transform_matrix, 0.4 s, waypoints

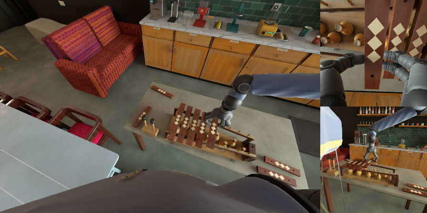R 521 -347 186, 1 0 -100, 32 95 1, 36, tips 0 -30 158, 15 29 160, -15 29 160. Base. Camera 128 -5 930, 57 4 -82, 5 -100 -1
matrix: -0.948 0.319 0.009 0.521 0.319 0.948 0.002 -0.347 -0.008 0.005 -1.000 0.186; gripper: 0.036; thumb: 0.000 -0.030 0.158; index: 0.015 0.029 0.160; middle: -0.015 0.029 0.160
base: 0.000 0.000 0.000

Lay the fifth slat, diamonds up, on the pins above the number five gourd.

matrix: -0.948 0.319 -0.005 0.521 0.319 0.948 0.012 -0.347 0.009 0.009 -1.000 0.178; gripper: 0.022; thumb: 0.000 -0.019 0.154; index: 0.015 0.020 0.156; middle: -0.015 0.021 0.157
